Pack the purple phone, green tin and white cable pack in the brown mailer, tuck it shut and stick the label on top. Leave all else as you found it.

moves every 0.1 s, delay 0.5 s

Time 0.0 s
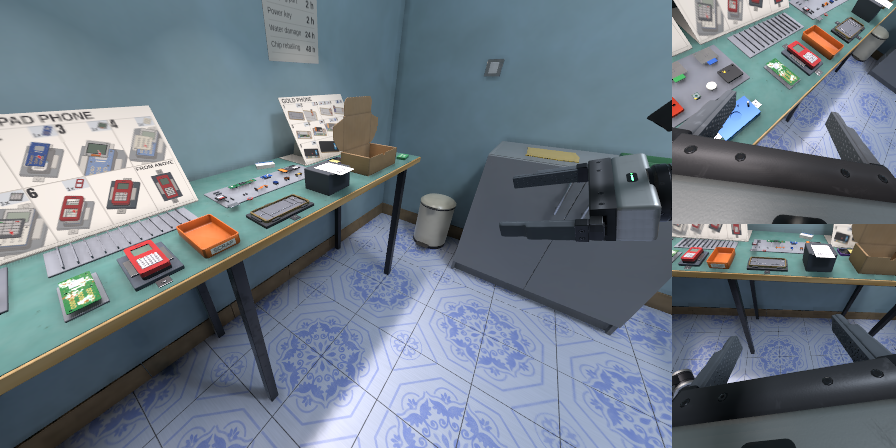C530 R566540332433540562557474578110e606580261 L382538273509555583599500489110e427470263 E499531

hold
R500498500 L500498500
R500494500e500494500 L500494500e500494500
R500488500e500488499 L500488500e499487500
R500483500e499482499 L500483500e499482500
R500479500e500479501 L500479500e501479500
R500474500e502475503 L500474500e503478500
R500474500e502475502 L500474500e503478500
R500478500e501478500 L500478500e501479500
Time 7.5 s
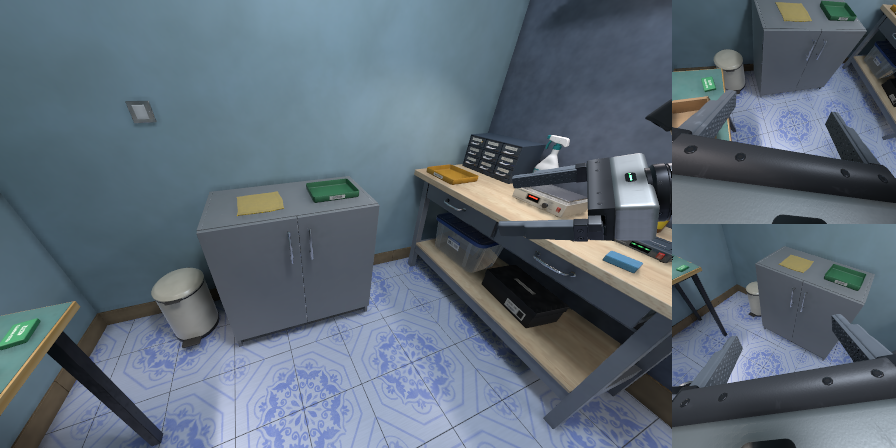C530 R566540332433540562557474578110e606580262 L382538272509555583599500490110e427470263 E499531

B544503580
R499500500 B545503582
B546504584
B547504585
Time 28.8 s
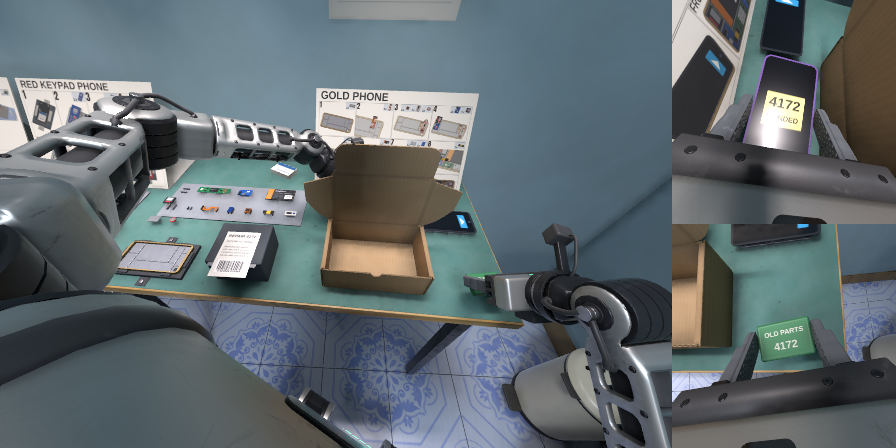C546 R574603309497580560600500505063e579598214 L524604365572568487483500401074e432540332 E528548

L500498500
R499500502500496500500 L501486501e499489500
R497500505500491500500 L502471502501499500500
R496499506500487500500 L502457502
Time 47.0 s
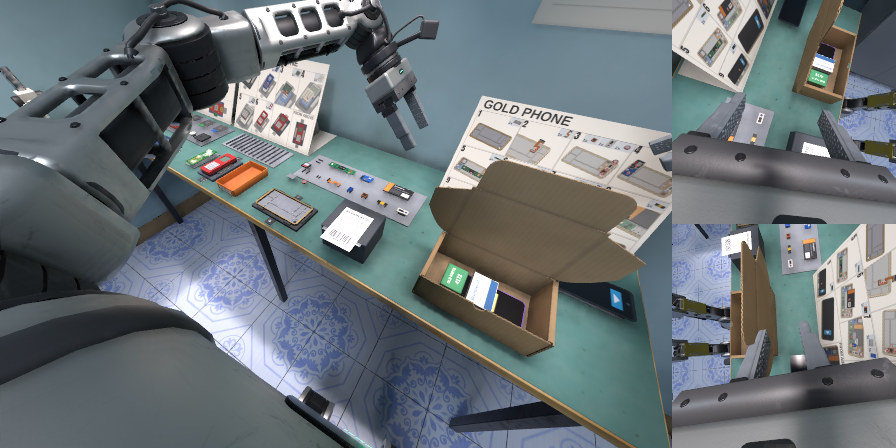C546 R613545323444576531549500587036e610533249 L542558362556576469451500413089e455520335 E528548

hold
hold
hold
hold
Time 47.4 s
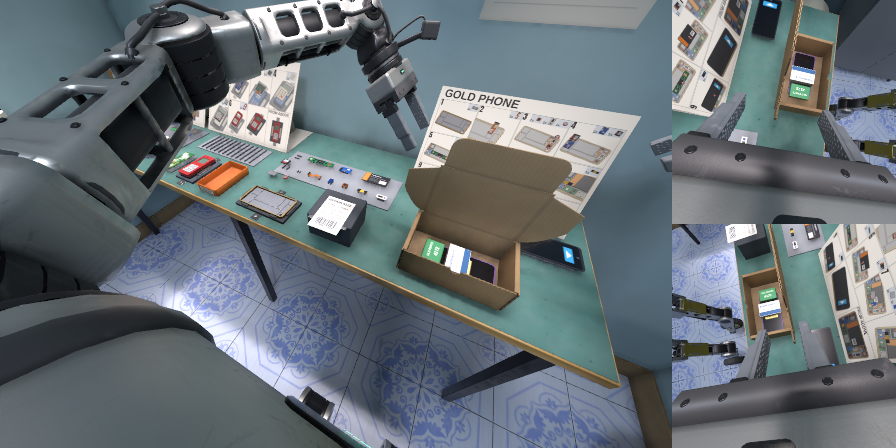C546 R613545323444576532549500587036e611533249 L542557362556577469451501413089e455520335 E528547

R500514500 L501513500500500500464
R501529499 L501526500500500500460
R502543499 L502530500500500500461
R501548499 L502526500
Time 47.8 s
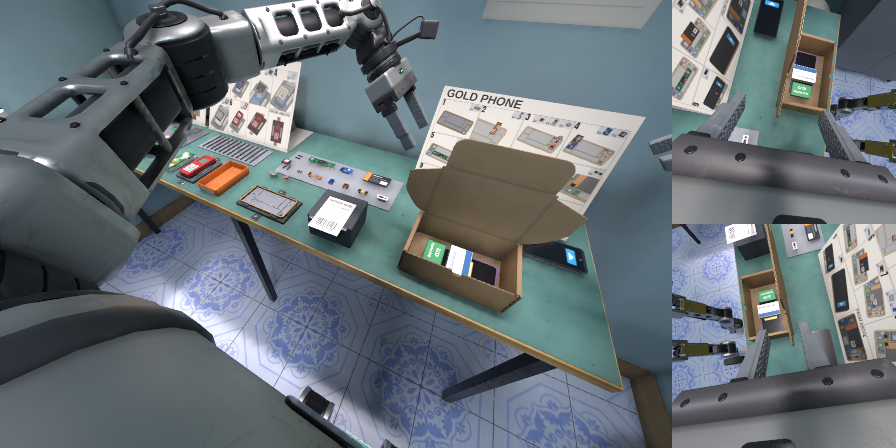C546 R613545323444576531549500587036e610533249 L542557363556576469451500413089e455520335 E528548

R500542499 L501515499
R501531499500501500500 L500505500
R501516499
hold
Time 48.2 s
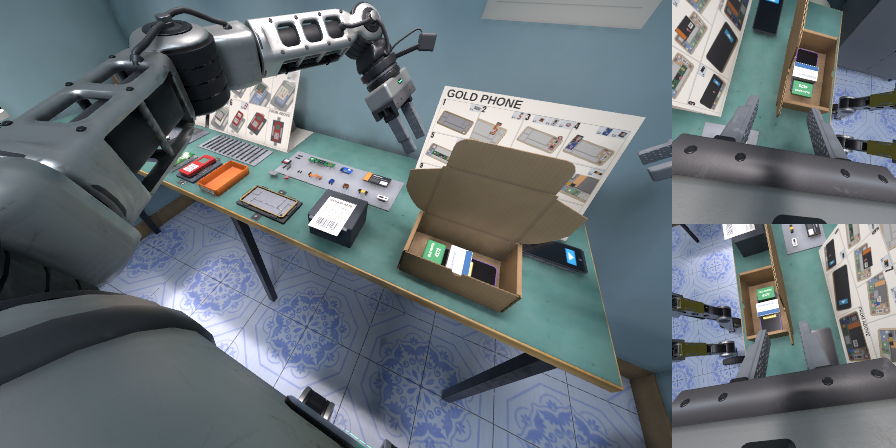C546 R613551323444576531549500587036e611537248 L542563363556577469451500413048e455522335 E528548

R500500500
R500500500
E498499
E481494
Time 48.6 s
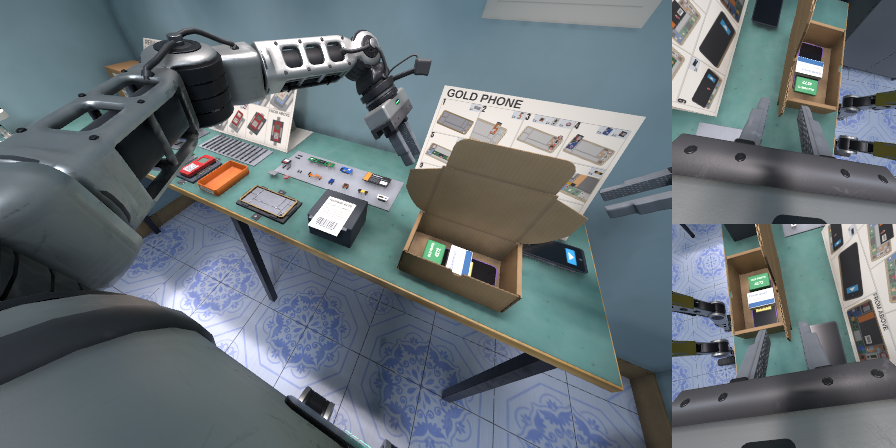C546 R613569322444576532549500587036e611547244 L543570362556576469451500413036e455526335 E528548

E453484
E425475
E412470
E420473
E447482
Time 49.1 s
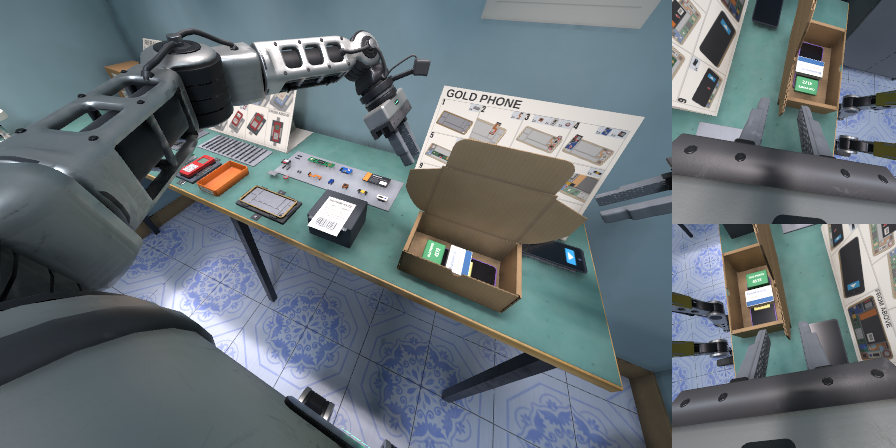C546 R613570323444576531549500587036e611547244 L542570363557576469452500412036e454526335 E528547

hold
hold
hold
hold
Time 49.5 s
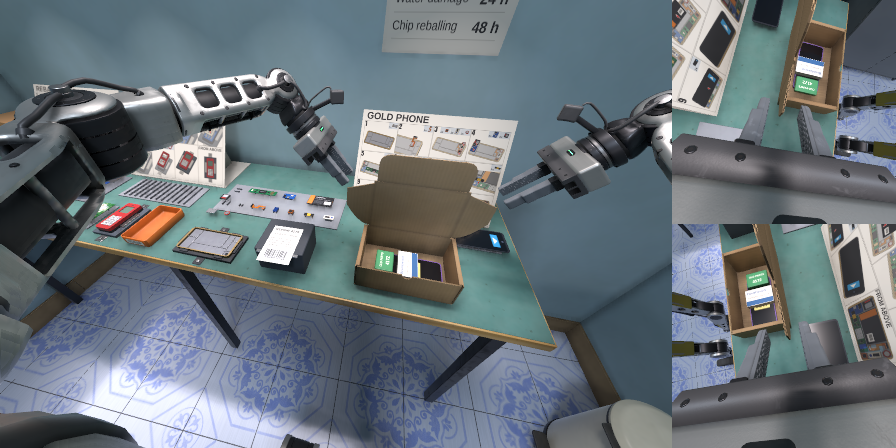C541 R580572352437576513521500598036e603549276 L501572368563576487480500402036e425528316 E511542

hold
hold
R494507500500500500497 L506507499500500500497
R487515501 L513515498
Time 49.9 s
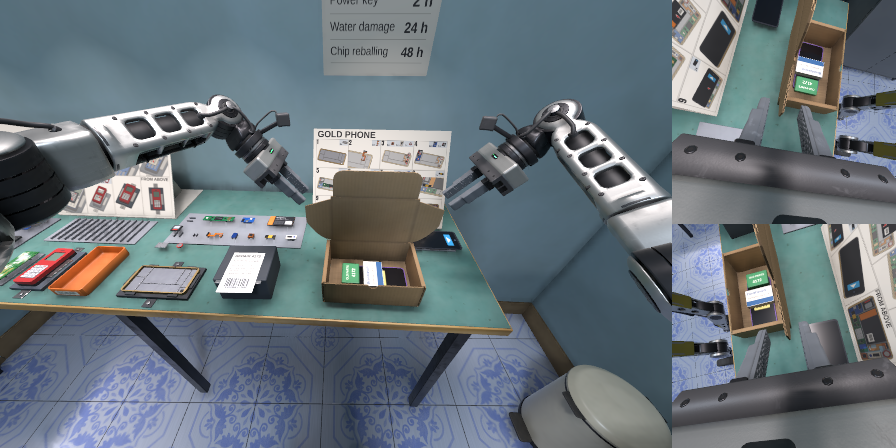C538 R563573361436576505507500600036e596550289 L482573367564576496493500400036e415529305 E503539

R482521501500499500497 L519521498500500500497
R481522501 L519522498500500500500
R484519501500500500497 L516519498500500500497
R489514500 L511513500500500500500
R494508500500500500497 L506507500
R498502500
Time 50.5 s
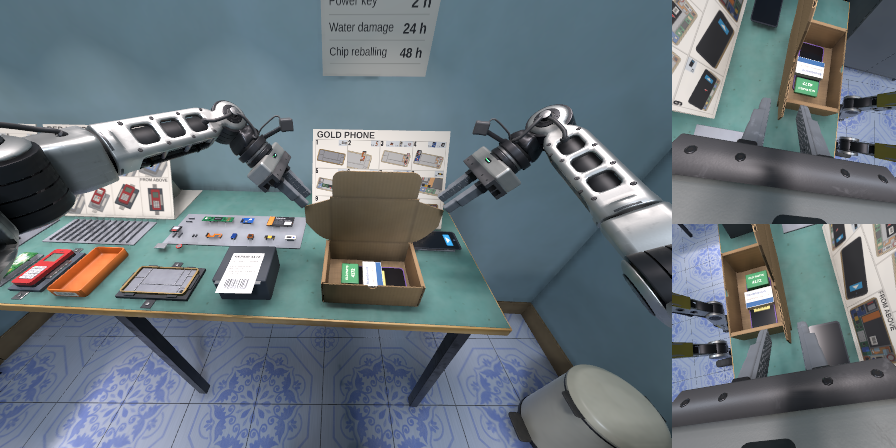C538 R560576361436576504507500600033e595552289 L485576366564576496493500400033e416530305 E503539

hold
R501499500500500500497 L499500500500500500497
hold
R500500500500500500497 L500500500500500500497
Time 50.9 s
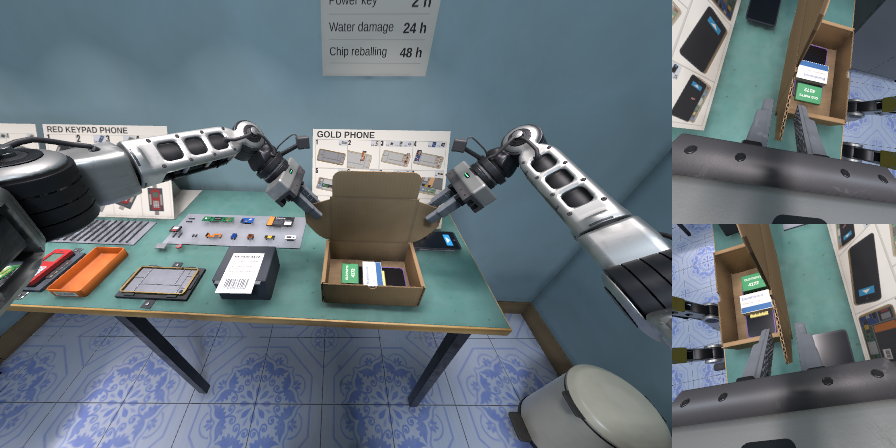C538 R554584362436576504507500600027e593557289 L492584366564576496493500400027e420534307 E503539

hold
R500500500500500500497 L500500500500500500497
hold
R500500500500500500497 L500500500500500500497
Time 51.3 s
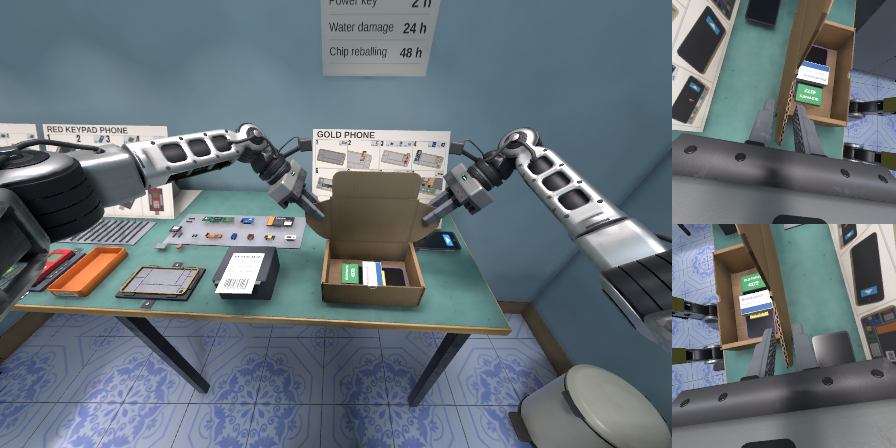C538 R553585362436576504506500600021e592557289 L493585366564576496493500400024e420534307 E503539

hold
R500500500500500500497 L500500500500500500497
hold
R500500500500500500497 L500500500500500500497
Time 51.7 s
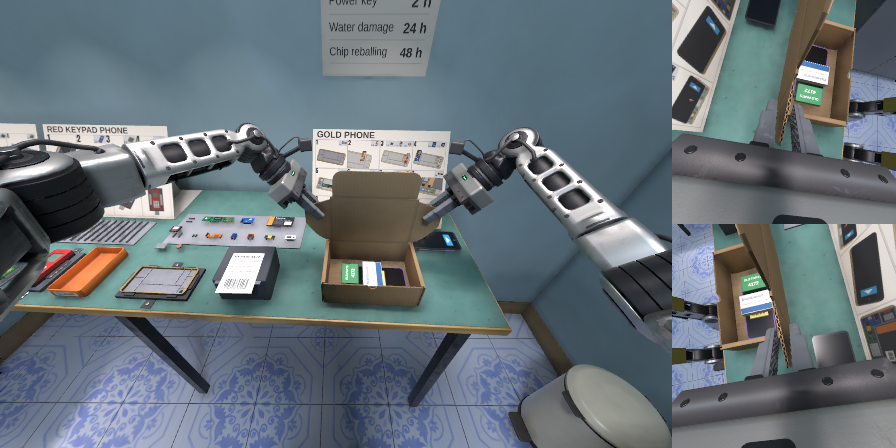C538 R553585362436576504506500600015e592557289 L493585366564576496493500400018e420534307 E503539

hold
R500500500500500500497 L500500500500500500497
hold
R500500500500501500500 L500500500500499500500
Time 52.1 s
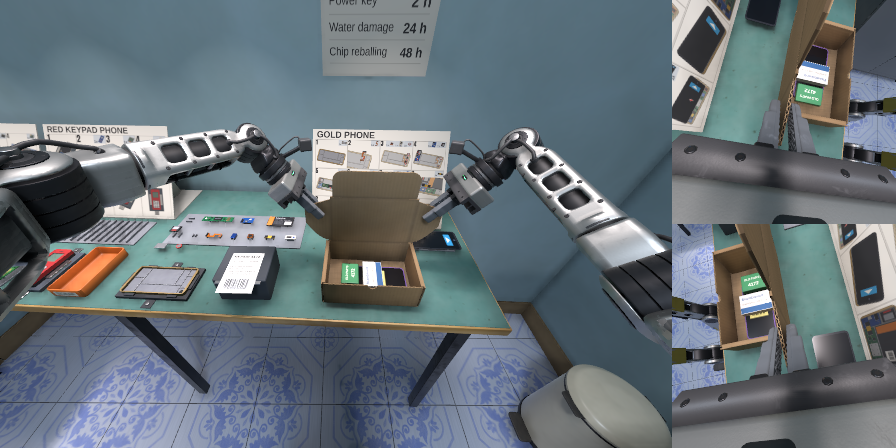C538 R553585362436576504506500600008e592557289 L493585366564576496493500400012e420534307 E503539

R500500499500505500507 L500500499500495500500
R499500498500510500500 L500500498500491500500
R499500497500514500500 L500500497500486500500
R499500497500517500500 L500500497500483500500
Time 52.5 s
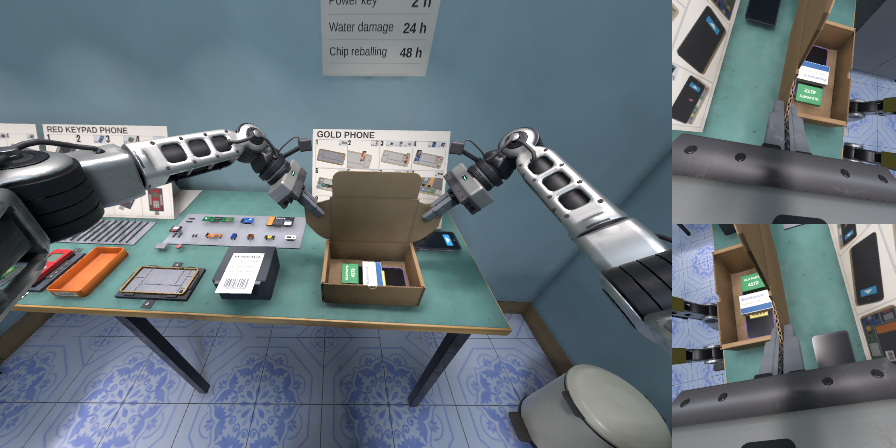C538 R553585362436576504506500600002e592557289 L493585366564576496493500400003e420534307 E503539

R499500496500518500500e513514482 L501500496500482500500e485484493
R499500496500519500500 L501500496499481500500
R498500497499519500500 L501500496499481500500
R498500497499519500500 L501500496499481500500
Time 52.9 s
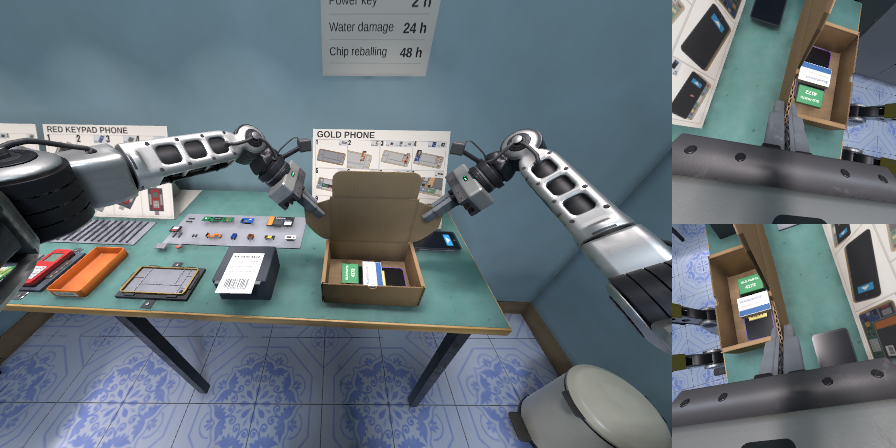C538 R553585361436577509514500599002e595559286 L492585365564576500500500400003e417534306 E503539

R498500497500519500500 L502500497499481500500
R498500497500518500500 L502500497499481501500
R497500497499518500500 L502500497499481501500e511473499
R497500497499519500500 L502501496499481500500e510482500
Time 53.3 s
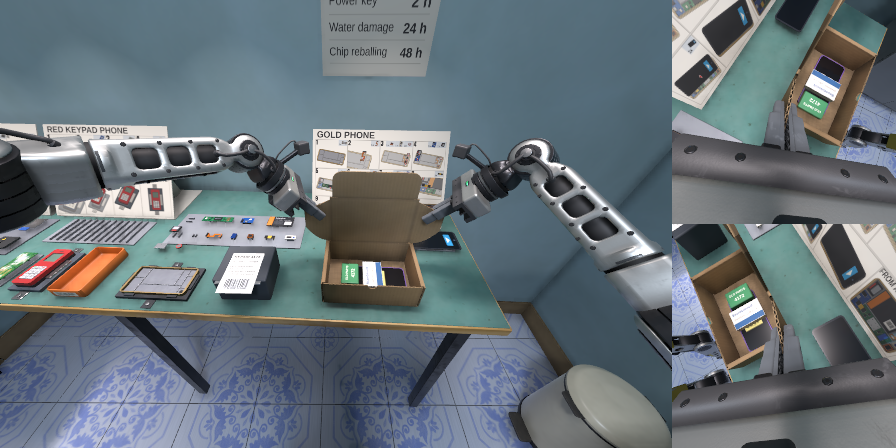C538 R553585360441576526540499592003e601565278 L493585364562576518527500404003e410528302 E503539

R497500497500519500500 L503501497499481500500e508493502
R497500498500518500500 L503501497499481501500e504503503
R497500498499518500500 L503501498499481501500
R496500498500519500500 L504501498499481500500
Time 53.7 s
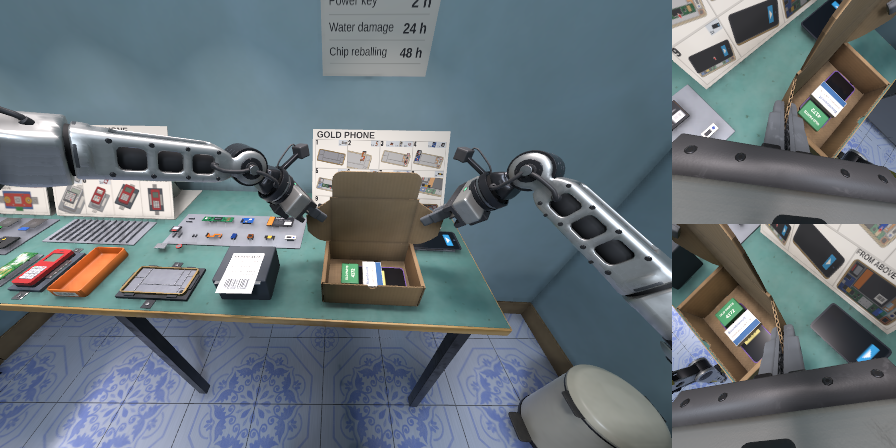C538 R552585358450576541564500577003e605567273 L493585362555576534553500415003e411517301 E503539

R496501498500519500500 L504501498500481500500
R496501498500518500500 L504501497500481501500
R496501497500518500500 L504502496499481501500
R496502496500518500500 L504502495499481500500
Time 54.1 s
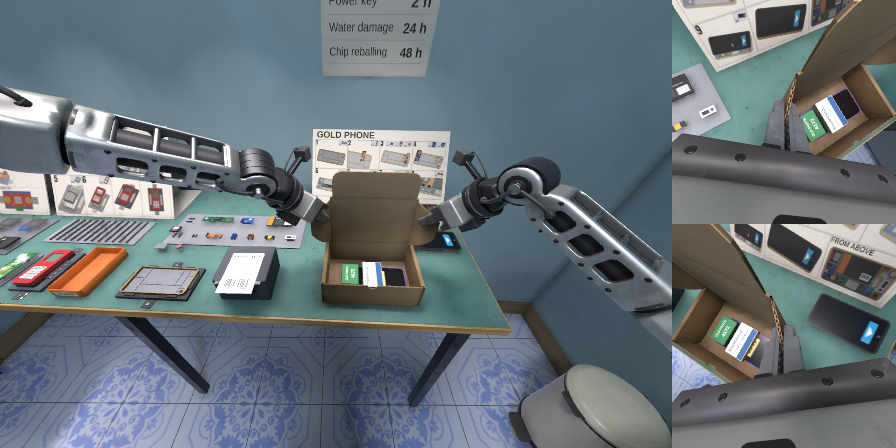C538 R551585357464576554583500556003e605569270 L494584361543576548574500433003e414513301 E503539

R496503494500518500500 L504503494500482500500
R495504492500518500500 L503505492500482500500e522499506
R495508488500516501500 L503508488500484499500e521503506
R495512483501512502507e496508496 L502513483501486499500e515507505
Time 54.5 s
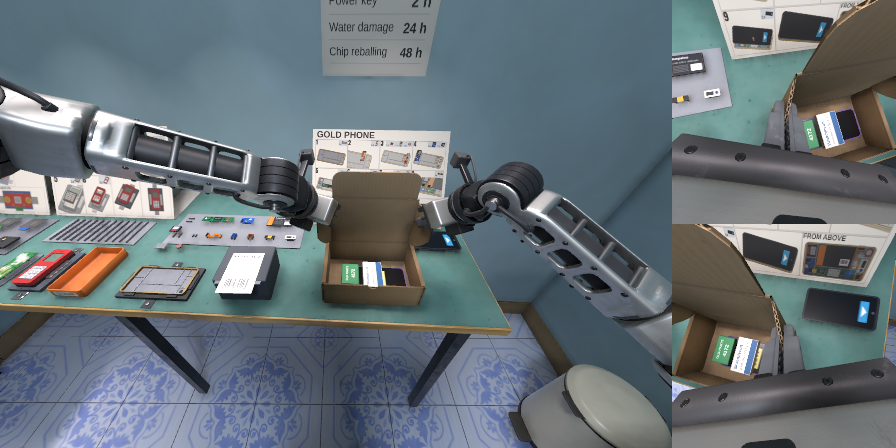C538 R549585357481576562595499530003e603571272 L496584360528576559590501457003e419514304 E503539

R496518479501507502500e506505490 L501519479501492498500e509511504
R497523479501502502500e511506484 L500523478501497498500
R498526481501499501500 L500527480501500499500
R498528484501498501500e511505482 L500529483501501499500
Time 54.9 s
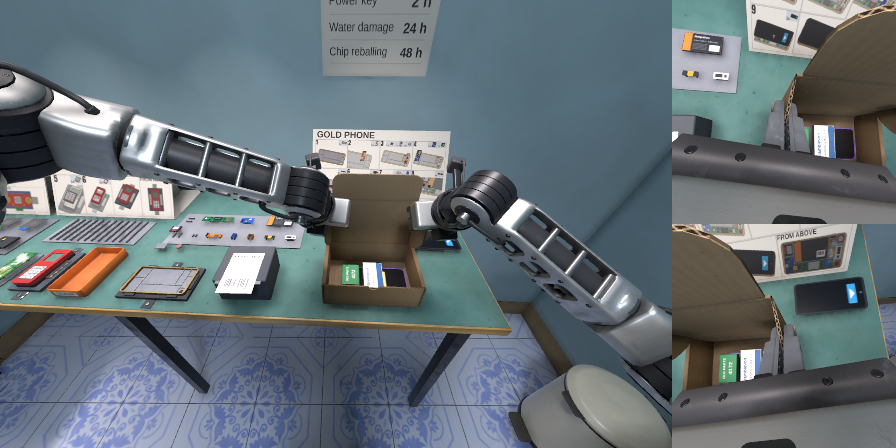C538 R548585354499575567600499502003e597574274 L497585358511575566599500483003e427514306 E503539

R497527488502498500500e519486493 L500528488500501499500
R497525492501499500500e524465507 L500526491500501499500
R499519495e517469509 L500519495
R500511498498499500500e506486505
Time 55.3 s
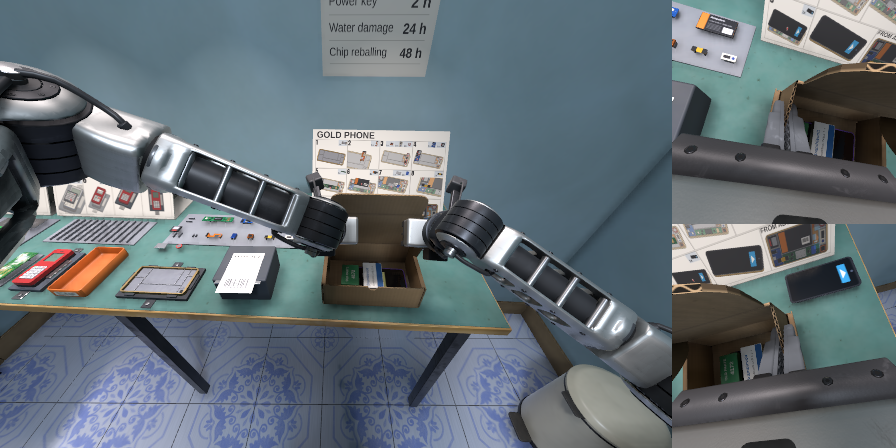C538 R546590347506571570599502490003e599577271 L497590350503571571600499496003e432517308 E503539

hold
hold
R499503501498499500490 L500504501498500500525
hold
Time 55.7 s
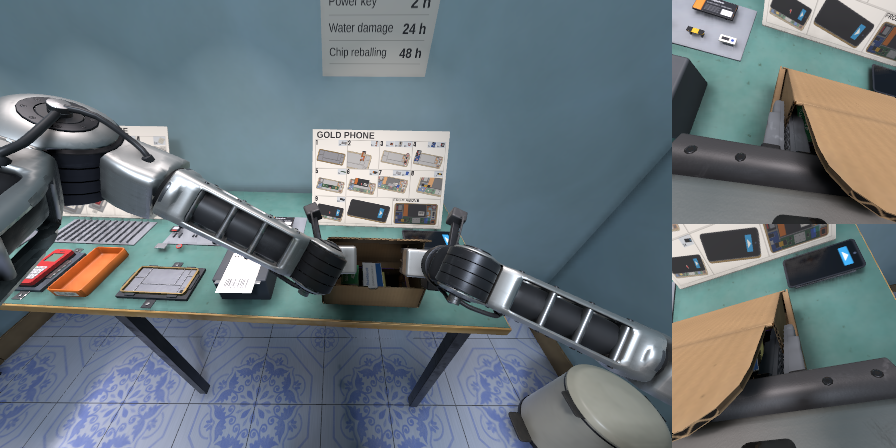C538 R546599341505567574599503490003e606571267 L497599345505567574600498496003e433524310 E503539

hold
L500501501
L500500499
L499498489498501500500
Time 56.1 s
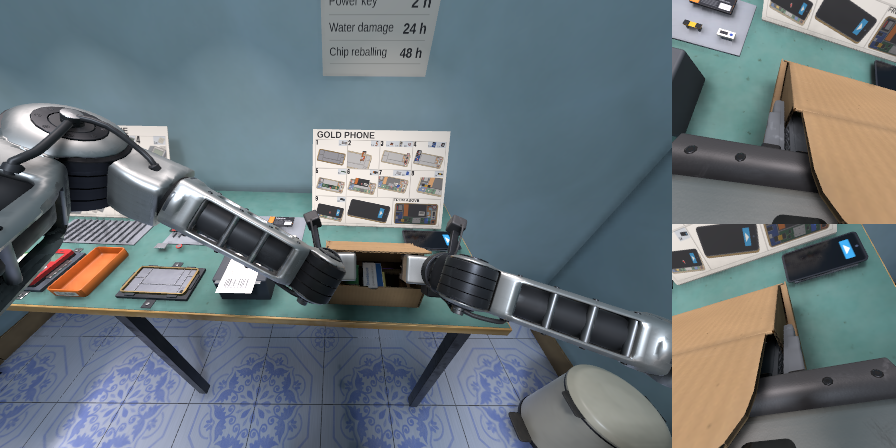C538 R546601340505567574600503491003e608568268 L497601344505567574600497495003e433525310 E503539

L498495475495503501500
L498489463492504502500e496485497
L499482455490504503503
L504471459489501503500
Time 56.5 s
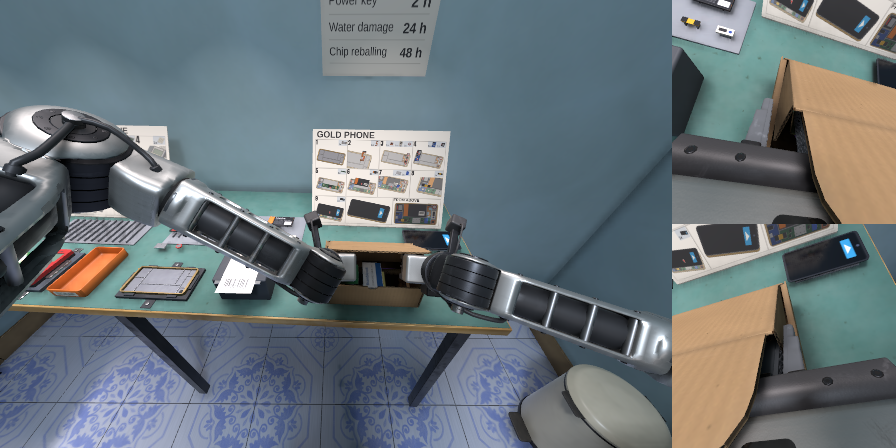C538 R546601340504568574600503491002e608568268 L497602344505568573600497495028e433526310 E503539

L509461469488497502506
L515455481488497501500
L519452491487498501507e506471492
L521452501487499501500
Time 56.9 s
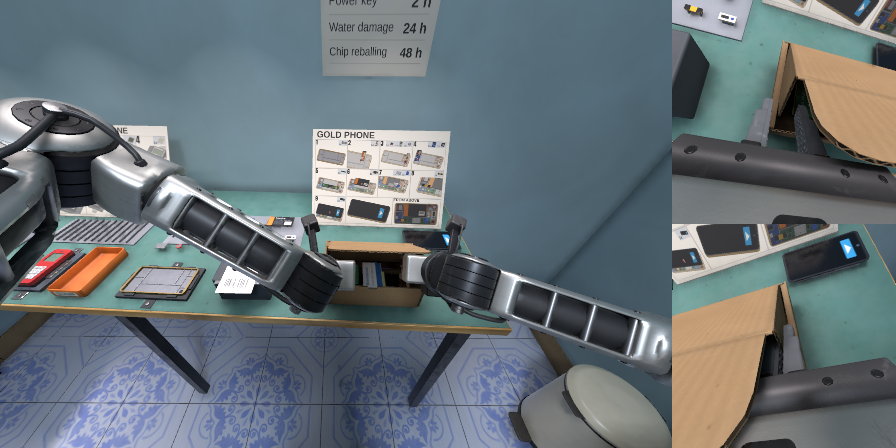C538 R546601340504568574600503491002e608568268 L496599334507573568600498492028e432522309 E503539

L523455509488500501500
L522467524489500501500
L520481539491500500500
L516502539494500500500
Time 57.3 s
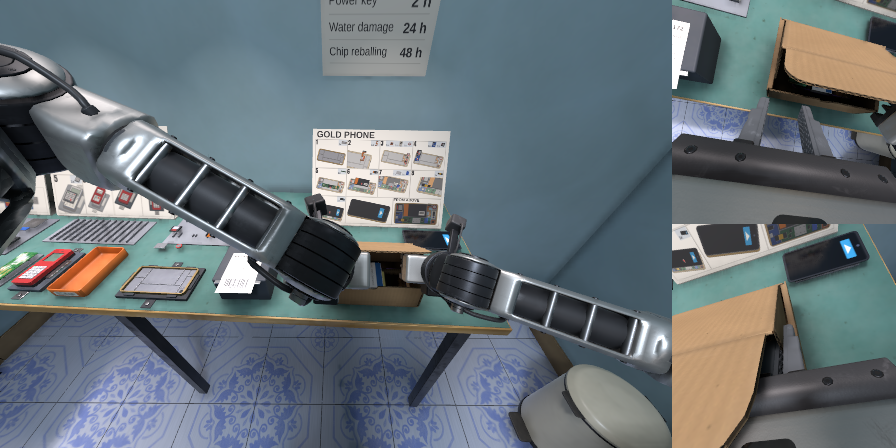C538 R546601341504568574600503491002e608568268 L500583320504583555600500493037e432512307 E503539

R500503500499500500526 L512519529496500500500
L507527511497500500500
L503525495498500500500
L501516491
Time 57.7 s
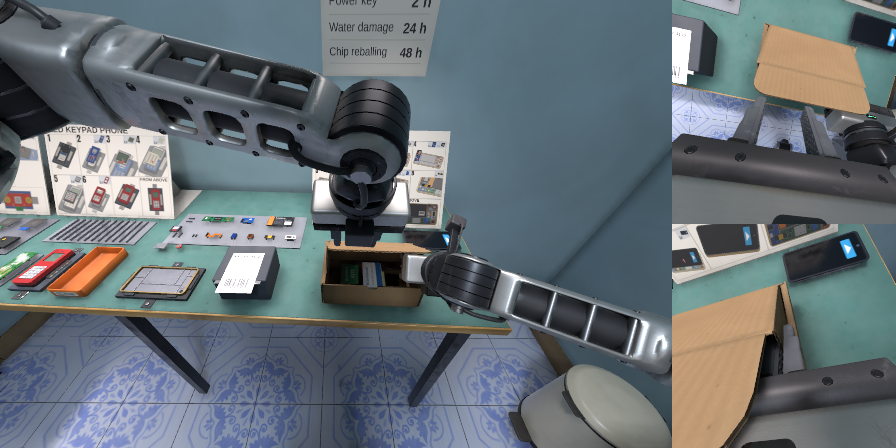C538 R546601341504568574600503491002e608568268 L509565324502592540600501494044e437504305 E503539

hold
R500498491499496499500
R500496479497492498500
R500494468496488498500
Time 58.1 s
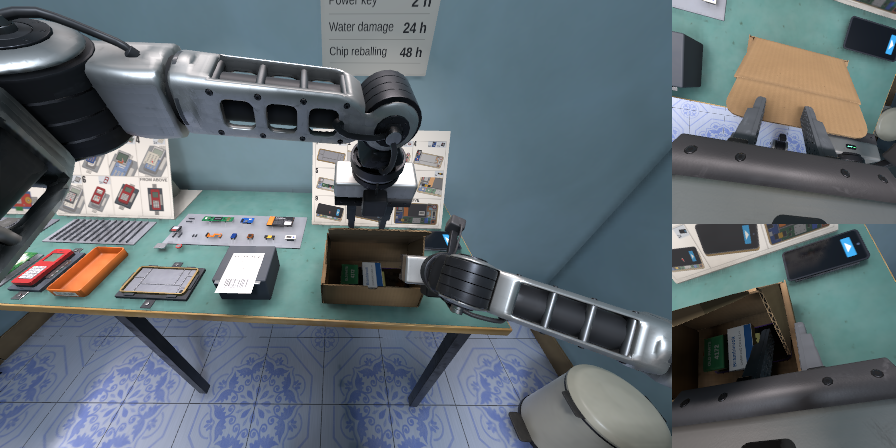C538 R546601340504568573600503491028e608568268 L515570336502595532600500494044e443510307 E503539

R502492463495485498500
R513492472495483499500
R526494487496483499500 L500501499
R529496505498482500500 L500508493
